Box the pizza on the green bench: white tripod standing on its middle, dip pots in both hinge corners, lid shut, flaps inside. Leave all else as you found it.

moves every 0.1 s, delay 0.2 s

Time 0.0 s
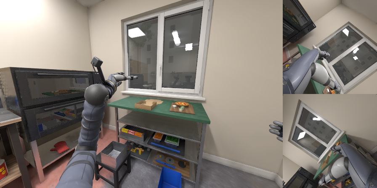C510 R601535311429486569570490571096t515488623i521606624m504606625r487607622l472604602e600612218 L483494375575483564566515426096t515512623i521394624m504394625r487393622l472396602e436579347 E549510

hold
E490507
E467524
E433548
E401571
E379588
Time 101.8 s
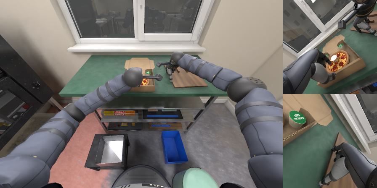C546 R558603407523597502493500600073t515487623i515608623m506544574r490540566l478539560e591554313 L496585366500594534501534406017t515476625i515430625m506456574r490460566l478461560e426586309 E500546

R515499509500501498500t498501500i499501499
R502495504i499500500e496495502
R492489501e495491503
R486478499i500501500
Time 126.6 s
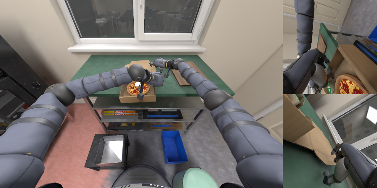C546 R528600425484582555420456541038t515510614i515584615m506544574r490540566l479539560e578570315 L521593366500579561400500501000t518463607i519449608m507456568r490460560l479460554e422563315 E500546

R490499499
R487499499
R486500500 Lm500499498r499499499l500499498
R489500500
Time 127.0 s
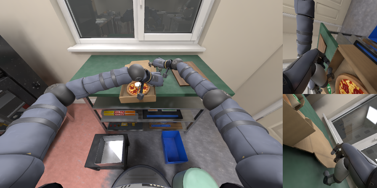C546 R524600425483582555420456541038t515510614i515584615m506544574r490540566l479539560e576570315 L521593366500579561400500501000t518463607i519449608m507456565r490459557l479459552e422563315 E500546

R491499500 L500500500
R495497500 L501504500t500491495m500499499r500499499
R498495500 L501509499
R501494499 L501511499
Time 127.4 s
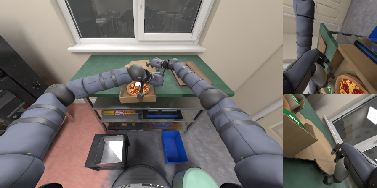C546 R520599425483582555420456541038t515510614i515584615m506544574r490540566l479539560e574570316 L521595366500579562400500501000t518462606i519449608m507455563r490458556l478458551e422564315 E500546

R501495499 L501510500t500493496i501506496r500499500
L500507500t500498499i500502499r499500500
Lt500501500i500499500r500501500
Lt501503500i500498500r500501500
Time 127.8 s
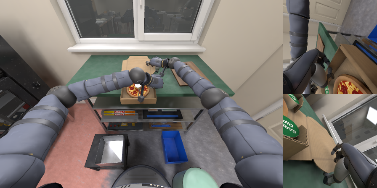C546 R520598425483582555420456541038t515510614i515584615m506544574r490540566l479539560e574569316 L522598366500579562400500501000t517462606i519448608m507455563r490458556l478458551e422566315 E500546

Lt501504501i500497500
L500500500t500505501i499496500
Lt500505500i499490500m500501505r500501502l500501503
Lt499502500i499492500m500501506r500501506
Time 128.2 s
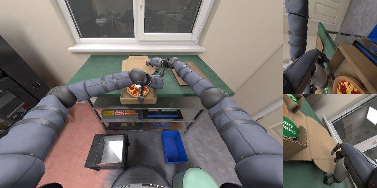C546 R520598425483582555420456541038t515510614i515584615m506544574r490540566l479539560e574569316 L521598366500579561400500501002t518466607i519445608m507455563r490458556l478458551e422566315 E500546

R500499500t501500499 Lm500500506r500501505l501502506
Lm499500506l500501503
Lm499501505r500500502
Lm500501504r500500502l500500502
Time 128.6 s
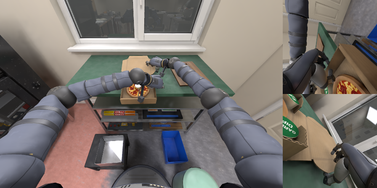C546 R520598425483582555420456541039t516510613i515584615m506544574r490540566l479539560e574569316 L521598366500579561400500501007t517468607i518437608m506456571r490460562l478460556e422566315 E500546

Rt500501500 Lm500500502r500500502
Lr500500502
Lt500500499m500500501r500500502l501500502
Rt499500500 Lr500500502
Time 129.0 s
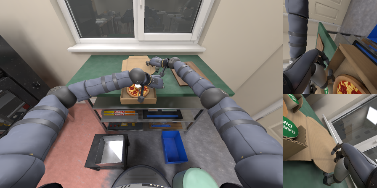C546 R520598425483582555420456541038t516510613i515584615m506544574r490540566l479539560e574569316 L521598366500579561400500501007t517468607i518437608m506456574r490460564l478460558e422566315 E500546

hold
hold
R499499499
Rt500500501
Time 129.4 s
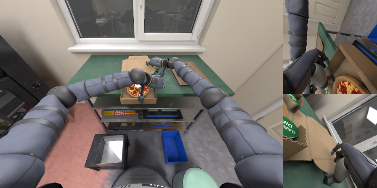C546 R520598425483582555420456541038t515510614i515584615m506544574r490540566l479539560e574569316 L521598366500579561400500501007t517468606i518437608m506457574r490460566l479460559e422566315 E500546

R500499500
hold
Rt500501500
L500495499t500509500i499492499
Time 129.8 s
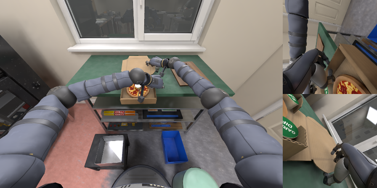C546 R520598425483582555420456541039t515510615i515584615m506544574r490540566l479539560e574569316 L521598366500579561400500501007t517468606i518437608m506457574r490460566l479460559e422566315 E500546

L500486497500499500500t499516502i498484500
L496474497500498499500t497517507i498484505
L491463498500497499500t497512507i498489506e492480501
L479465503499495498500t499507505i499494505e484480498
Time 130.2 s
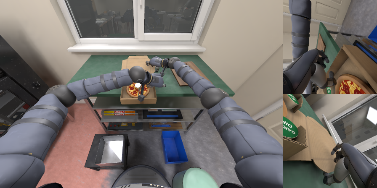C546 R520598425483582555420456541038t515510614i515584615m506544574r490540566l479539560e574569316 L521592365500579561400500499028t516482609i516423610m506456574r490460566l479460559e421563315 E500546

Rt500501499 L463477511499493496500t499504502e473489492
L452487518499492495500t499502501
L450490520498492495500t500501500
L452492523498492495500
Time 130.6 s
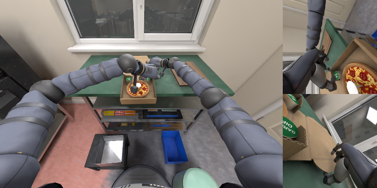C546 R520598425483582555420456541038t515511614i515584615m506544574r490540566l479539560e574569316 L504581371498580560401506488038t514490614i515417614m506456574r490460566l479460559e411558312 E500546

Rt499500500 L456495528499492495500
L460498534499492495500
L463501540499493495500
L468502544499493495500
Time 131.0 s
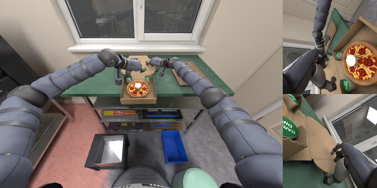C546 R520598425483582555420456541038t515511614i515584615m506544574r490540566l479539560e574569316 L485579384497581558404514477038t515490614i515417615m506456574r490460566l479460559e401559307 E500546

L472505546499493496500
L475506546499493496500
L476507547500493496500e517499510
L476506547500494496500
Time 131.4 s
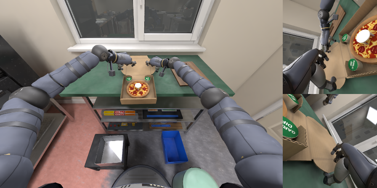C546 R520598425483582555420456541038t515511614i515584615m506544574r490540566l479539560e574569316 L472581404497583556408520466038t515490614i515417615m506456574r490460566l479460559e404561308 E500546

L476505545500494496500
L480511538500495494500
Rt500499500 L486519527500496491500
L492525515500497488500
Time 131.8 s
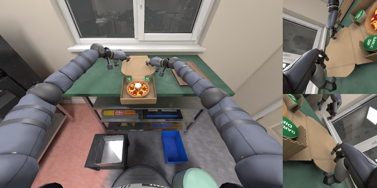C546 R520598425484582555420456541038t515511614i515584615m506544574r490540566l479539560e574569316 L462585422500584555413527459038t515490614i515417615m506456574r490460566l479460559e414561313 E500546

L496528506501499487500
L501526501501500489500
L506518500500500492500
Rt501501500 L510510500500500496500
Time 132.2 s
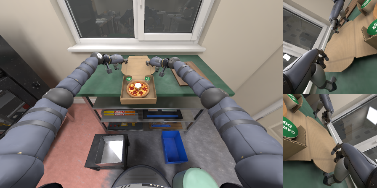C546 R520598425484582555420456541039t515509614i515584615m506544574r490540566l479539560e575569316 L462597425514582555420542458038t515490614i515417615m506456574r490460566l479460559e419570313 E500546

L513504499
L510500499
Rt500501500 L505499500
hold
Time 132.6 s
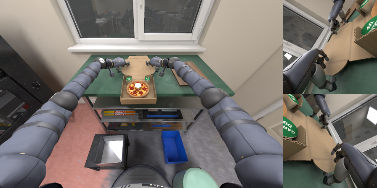C546 R520598425483582555420456541039t516510614i515584615m506544574r490540566l479539560e574569316 L466599425516582555421544458038t515490614i515417615m506456574r490460566l479460559e421572313 E500546

hold
hold
Rt499501500 L500500499
Rt499500500i500496494 L500500499500500499500t501497496i501504494
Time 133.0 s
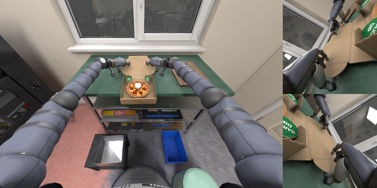C546 R520598425483582555420456541038t516510614i515584615m506544574r490540566l479539560e574569316 L467598425516582555421544458038t515490614i515417615m506456574r490460566l479460559e422572313 E500546

R499501500500499501500i501495493 L501501500t501494493i501505493
R498503501i501495494 L502502500i501504494
R498505502500499501500t500505499i500498502m500500499l500500499 L503504500500500499500t500498500i500501500
R498505502t501513496i500492501m500500497r500500497l500500498 L503503500t500494499i500505498m500500497r500500498l500500498
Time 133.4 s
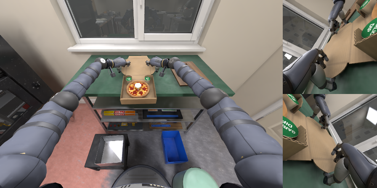C546 R519598425482582555420455541036t515510614i516578608m506544574r490540566l479539560e573569316 L467599425516582555421544458031t516485608i516422608m506456574r490460566l479460559e422572313 E500546

R497504501500498500500t502519494i502487498l500500497 L503503501t501499499i500501500m499500500r500500501l500501500
R498503501t501500500i500500499m500500501r500500501l500500501 L503503501m500500501r500500501
R498502501500499498500t501494498i500506498r500500502 L502502500501500502500t501501498l500500501
R498501500500500495500t500492495i499509499l500500502 L502502499500500505500i500499500
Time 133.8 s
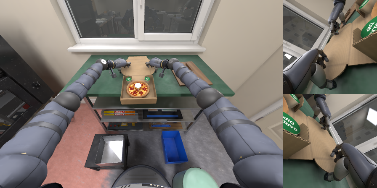C546 R518601426481582555420455539022t515520611i517572609m506544573r490540565l479539558e570570317 L468601425517582555421545458029t516484607i516424608m506457574r490460566l479461559e423573314 E500546

R499502500500500490500t500496494r500500501 L502502499500499509500
R499503499500500487500t499498495 L502502500500499513500
R498503499501500485500t500499497e497485505 L502503500500500515500
R497503500501500484500 L503504499499500516500t499501499
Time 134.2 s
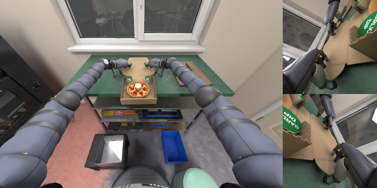C546 R518602426491583555414466538030t516516607i516578607m506544574r490540566l478539560e568567318 L469602425506583555416535457028t517483606i516423607m506456575r490460566l478461559e424571314 E500546

R497503500500500483500i500499500 L503503499499500516500
R497503499500500483500 L503503499499500516500i500499500e507485505
R498502500500501483500t499499497i500499501 L503502500500500517500
R498502500500501483500 L503502500500500517500t498500499i500499501
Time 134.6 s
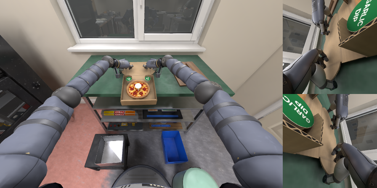C546 R519604426511582556408487538030t517516607i516578607m506544574r490540566l478539560e565561319 L468604425487583555411514457029t517484607i516423607m506456575r490460566l478461559e426566316 E500546

R497502499500500483500 L503503499499500517500
R497502499500500483500t498499497i500499502 L504503499499500516500t497500499
R496501499499501485500t497500497 L506505499499500515500t496500499i499498503
R495500500499501487500 L508506499499500513500
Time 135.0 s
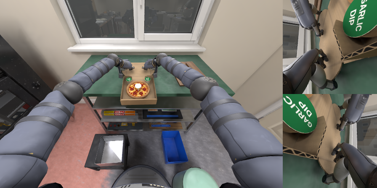C546 R519604427530577557408508538030t518516607i516577606m506544574r490540566l478539560e559558320 L468604426468577555410494457029t518485608i516424606m506456575r490460566l478461559e430561318 E500546

R496500500499500490500t496500497i500501502 L508506499498500510500t495498498i499496503
R496500499500500493500t495500497 L507507499498501507500i499495503
L506506499t494497497i499493503
Rt495499497i500503501 L505506498498501503500
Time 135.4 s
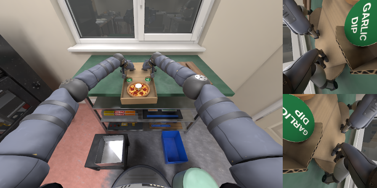C546 R518604427541572557410520539028t518516607i516575608m506544574r490540566l478539560e552556320 L469605426459572555412483456029t518485608i517426606m506456575r490460566l478461559e436560319 E500546

Rt495499497i499504501 Li499492503
Lt494498497i499491503
Rt495499497i499504501
Ri500504501 Li499490503
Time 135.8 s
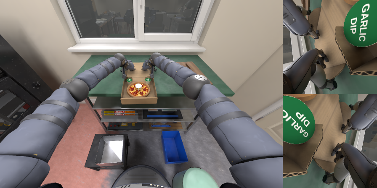C546 R518604427541571557410521539028t516516607i516576608m506544574r490540566l478539560e552556321 L469605426458572555412482456028t517484607i516426607m506456575r490460566l478461559e436560319 E500546

Ri499504501 Lt495499497
Ri499504501 Li498489503
Rt497499497
Ri499504500 Lt496500498
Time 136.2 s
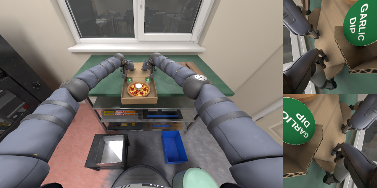C546 R518604427542571557410521539029t515516607i516577608m506544574r490540566l478539560e552556321 L469605426458572555412482456027t515482606i516425607m506456575r490460566l478461559e436560319 E500546

Li499489504
R495499500t498496499i499507502 Lt497501498
R491497499499499499500t498496500i499507503 Li498488504
R487495498499498499500t498496500i499506503
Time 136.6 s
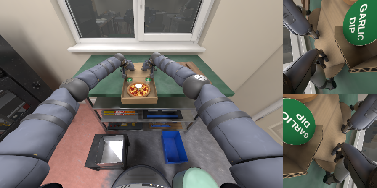C546 R518604427542571557410521539030t515516607i516579608m506544574r490540566l478539560e552556321 L469605426458572555412482457027t515483606i516424607m506456575r490460566l478461559e436560319 E500546

R488495498499499502500 Lt498501498
R490495499499500506500t499500499i500502501 L505507499i498488503
R492495499499500509500i500498500 Li498487503
R492495499499499509500t500504499i501492497
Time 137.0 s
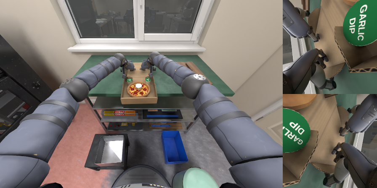C546 R515602426537574557409517538038t514510609i515584611m506544574r490540566l478539560e551556321 L470605426458572555412482457028t515483606i516424607m506456575r490460566l478461559e436560319 E500546

R492496499499500509500t501504499i502485497 Lt499501498
R493497499499500509500i502487498 Lt499502498
R494498499499500508500i502490499 Li498487503
R496498498500500508500i501494500
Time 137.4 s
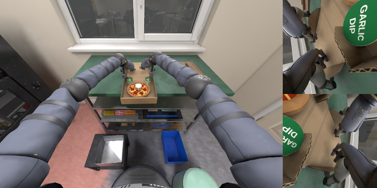C546 R513601426527578556407505537030t515511609i517570608m506544574r490540566l478539560e556557321 L470605426458572555412482457028t515483607i516423607m506456575r490460566l478461559e436560319 E500546

R496498497500500508500t501505499i500499499 Lt500502498i499486503
R496499498499500509500t501510498i500496498m500500498r500500498l501500498
R493501499499500509500t502516496i502491495m500500497r500500497l501500497
R492502499499500508500t502519495i502488494m500500497r500500497
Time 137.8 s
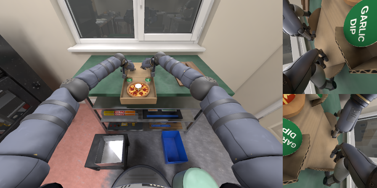C546 R513601425517581556407494537025t514515609i518565607m506544573r490540565l479539559e561559320 L470605426458572555412481457029t515484607i516422607m506456575r490460566l478461559e436560319 E500546

R491503499499500508500m500500497r500500497l501500497
R490504500500500509500t504518493i501492498m500500497r500500497 Li499488504
R489504501500500507500t505519492i501494500m500500497r500500497l501500498
R489504501499499505500t505515494i500496501l500500498 L504507500
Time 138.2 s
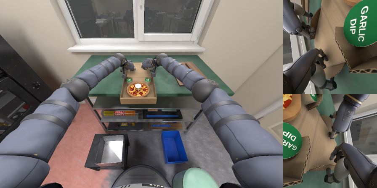C546 R511602425509582556409484538008t513525606i520553602m507544569r490540561l479539555e563562320 L469604426458572555412481457030t515484607i516422607m506456575r490460566l478461559e436560320 E500546

R493503503499499500500t504504499i499506503m500500501r500500501l500501500 Lt500501498
R501502505500500495500t501490504i497519505m500499503l500500503 L504507500
R505501505500501492500t499484506i496523505m500500505r500501505 Li499489503
R509502504500501491500t499486504m500500505 Li499491503
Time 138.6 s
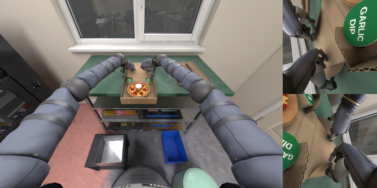C546 R509601425509582556408485537003t516532603i519558605m507544569r490540561l479540555e560561320 L470604426458572555411481458031t516484607i516420608m506456575r490460566l478461559e436560320 E500546

R510503503500500490500t499488503i499511501l500500502e498491500
R509504502500500489500t500491501r500500502l500500502e497490501 Li500493502
R507507502500500488500t500493500i500503500 Li500493502
R505511502500500487500 Li500494502
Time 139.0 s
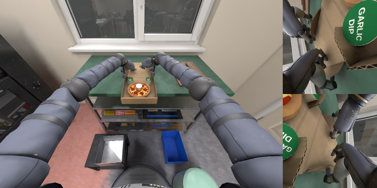C546 R514602426524579556407502537031t514514608i516577608m507544574r490541566l479539559e559557321 L470604426458572555411481458031t516484607i515420608m506456575r490460566l478461559e436560320 E500546

R504511502500500488500t502499499 Li500495502
R503510501500500489500t502501498
R503508501500500492500 Li500496502
R501506501500500495500t502502498
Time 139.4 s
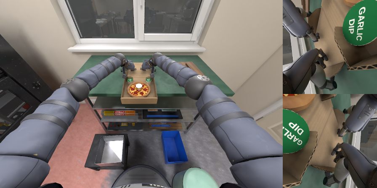C546 R516605426537573557409517537032t516513608i516577607m507544574r490540566l479539559e553557321 L470604426458572555411481457031t516484607i516420608m506456575r490460566l478461559e436560320 E500546

Rt501502498 Li500497502
R502506501
Rt500501498 Li500498502
R502506501499501499500 Lt499500498
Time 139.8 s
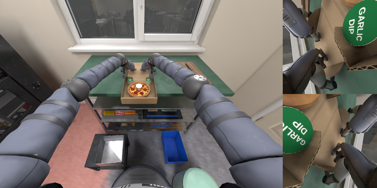C546 R516605426539572557409519537030t517516607i516578607m507544574r490540566l479539559e552557321 L470604426458572555412481457031t516484607i516420608m506456575r490460566l478461559e437560320 E500546

Ri500499501 L502508500i500499502
hold
Li500500502
Rt499500498 L504506500t499503501i500497504
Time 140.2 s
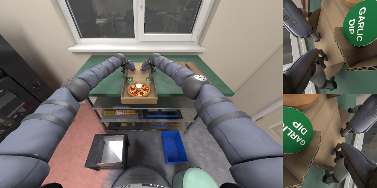C546 R516605426539572557409520537029t517516607i516578607m507544574r490540566l479539559e552556321 L470604426458572555411481457031t516484607i516420608m506456575r490460566l478461559e437560320 E500546

L508503499498500503500
Rt499500499i500499502 L512500498t499503501i500496504
Ri500499502 L514497498
L513495499499501499500i500494502
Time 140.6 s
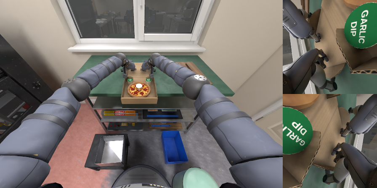C546 R517605426539572557409520537028t516517607i516577607m507544574r490540566l479539559e552556321 L472604425457572555412480457034t516488609i515422611m506456575r490460566l478461559e438559320 E500546

R500506500 L511495500500501494500t498498499
Ri500502502 L509495500500500491500t499497499i501507496
L508495499499500490500i501513495
Ri499504502 L508495499500500490500i501512496
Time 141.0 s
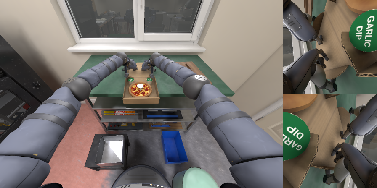C546 R517605426539572557409520537028t516516607i516575607m507544574r490540566l479539559e552556320 L475602425463575555410486458037t516489609i516419612m506456575r490460566l478461559e437559319 E500546

L506497499500500491500t500497499i501508498
Ri499505502 L505498498500500491500i501505500
L505499498500500491500t500498500i500505500
Ri499506502 L506500498500500491500t501493500i500504499m500500499r500500499
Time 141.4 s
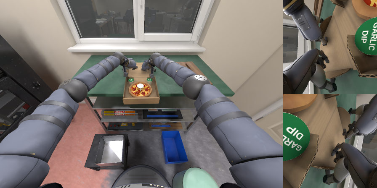C546 R517605426539572557409520537028t516516607i516575607m507544574r490540566l479539559e552556320 L476601424474580555409500458029t514488610i517432608m506456575r490460566l478461559e433561319 E500546

L507501498499500492500t502486498i501508496m500500497r500500497l501500498
L509503499499500492500t504479495i502512493
Ri499507502 L512504500500500491500i502509495m500500497r500500497l501500497
Ri499507501 L512505500500500491500t505482493i501507497m500500497r500500497
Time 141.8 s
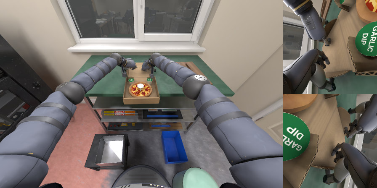C546 R517605427539572557409520538028t516517607i516575608m507544574r490540566l479539559e552556321 L478601424484582555410511458016t512481608i519443603m506457572r490460564l479461558e430564318 E500546

Ri499507501 L511506500500500492500t506484494i501506500m500500497r500500497l501500498
Ri499507501 L510505501500500495500m500500497r500500497l500500498
Ri499507502 Lt505498500i498488506m500500505r500500504l500500504
Ri499507502 Lt506498500i497486506r500499504l499499504
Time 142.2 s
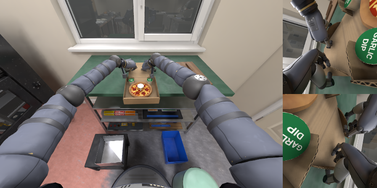C546 R518605427540572557410520538028t516516607i516576607m507544574r490540566l479539559e553556321 L480602424490583555411518457005t512472606i520448603m506457568r490460561l479461555e430566317 E500546

Rt500500499i499507502 Lt507499500i497485505
Lt508497499i499495501r500500502l500500501
Li500501499
L505504500t507497498
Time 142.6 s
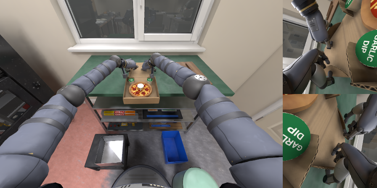C546 R517605427540572557410520538029t516516607i516577607m507544574r490540566l479539559e552556321 L480602424491583555411518458012t515472608i517432609m506457574r490459565l478460559e430566317 E500546

Lt507497498
Li500501500
Lt506496498
R496506499i499507503 L503504500
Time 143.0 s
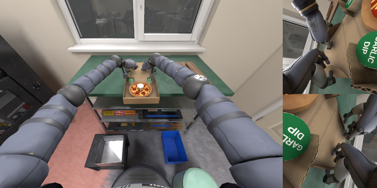C546 R517605427540572557410520538029t516516607i516577607m507544574r490540566l479539559e552556321 L480602424491583555411518458011t518472606i518435608m506457574r490460566l479461559e430566318 E500546

Lt505496499
R497506500 L504504500t504496499
hold
L506505500499499499500t503496500e502498501
